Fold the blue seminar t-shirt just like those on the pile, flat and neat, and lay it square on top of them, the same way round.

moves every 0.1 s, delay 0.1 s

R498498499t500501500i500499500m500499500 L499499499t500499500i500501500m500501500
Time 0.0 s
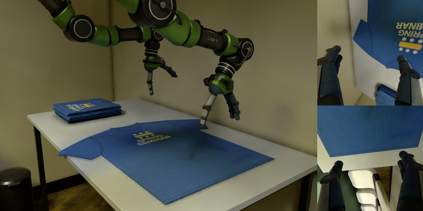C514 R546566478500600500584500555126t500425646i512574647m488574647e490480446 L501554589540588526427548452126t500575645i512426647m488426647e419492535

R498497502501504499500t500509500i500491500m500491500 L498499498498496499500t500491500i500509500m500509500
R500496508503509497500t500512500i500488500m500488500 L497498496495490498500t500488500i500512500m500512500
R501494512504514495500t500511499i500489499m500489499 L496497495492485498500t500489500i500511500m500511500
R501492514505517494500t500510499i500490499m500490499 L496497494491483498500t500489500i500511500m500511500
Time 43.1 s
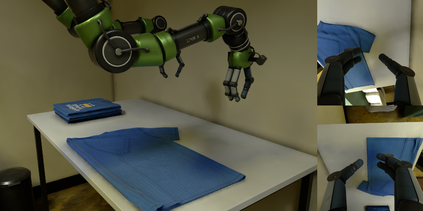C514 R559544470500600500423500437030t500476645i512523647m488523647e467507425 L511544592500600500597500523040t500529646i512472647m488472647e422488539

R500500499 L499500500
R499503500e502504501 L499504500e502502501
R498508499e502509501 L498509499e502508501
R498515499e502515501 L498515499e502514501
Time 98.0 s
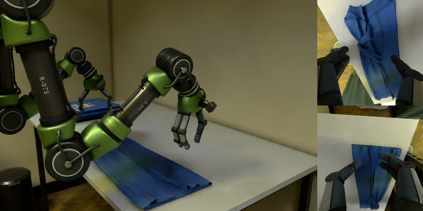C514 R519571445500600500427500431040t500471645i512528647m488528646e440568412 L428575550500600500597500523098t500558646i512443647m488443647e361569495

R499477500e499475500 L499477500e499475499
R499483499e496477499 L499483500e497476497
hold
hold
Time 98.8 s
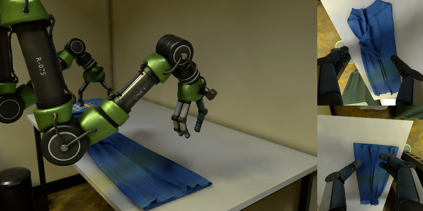C514 R519564445500600500427500431040t500471645i512528647m488528646e439558412 L429567550500600500597500523098t500558646i512443647m488443647e360559495

R494500512500496500500t500493500i500507500m500507500 L497501498500503500500t500507500i500493500m500493500
R489501525500493500500t500485500i500515500m500515500 L495504496499506500500t500508500i500492500m500492500
R486502535500490500500t500478500i500523500m500522500 L494506496499508500500m500493500
R485502537500490500500t500474500i500526500m500526500 L493506496500509500500
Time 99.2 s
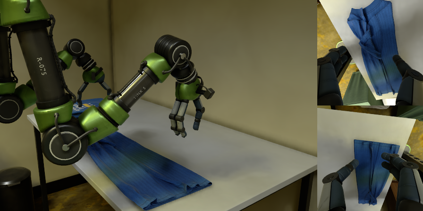C514 R517564450500600500431500427059t500461646i512537647m488538647e439558412 L428568549500600500598500519111t500564646i512437647m488437647e360559494

R485503538500489500500t500477500i500524500m500523500 L494506496500509500500
R485503537500489500500i500515499 L494506496500509500500
R484503537501489500500 L494506496500509500500
R484504536501489500500m500503500 L494506496500509500500
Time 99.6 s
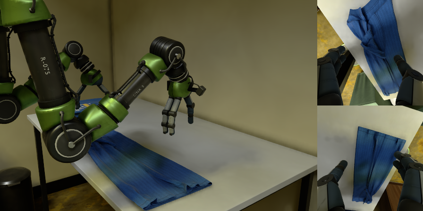C514 R512565464500600499442499419111t500435646i512563647m488563647e439558415 L426571548500600500600500508114t500566646i512435647m488435647e358558492

R483505536501489500500 L494506496500509500500
R483505536500489500500 L494507496500508500500
R482504536501489500500 L494507497500508499500
R482504536501489500500 L494507497500508500500
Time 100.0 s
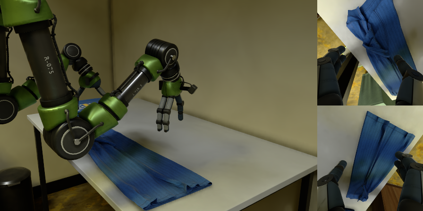C514 R506567477500600499453499412113t500434646i512565647m488565647e440557418 L424573547500600500600500497114t500566646i512435647m488435647e357558490

R481505535501489500500 L495507496500509500500
R481506535500488500500 L495507496500509500500
R480506534500488500500 L495507496500509500500
R479505534501489500500 L495507497500508500500
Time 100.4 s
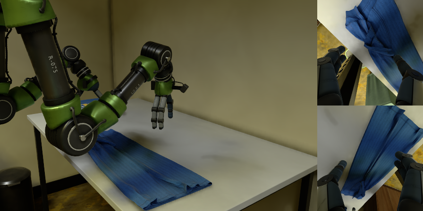C514 R500569490500600499466499406113t500434646i512565647m488565647e440557421 L422576546500600500599500486114t500566646i512435647m488435647e356558488

R478505533501489500500 L495507496500508500500
R477505533501488500500 L495507496500508500500
R477506534500488500500 L495507496500508500500
R476506535500488500500 L496508497500508500500
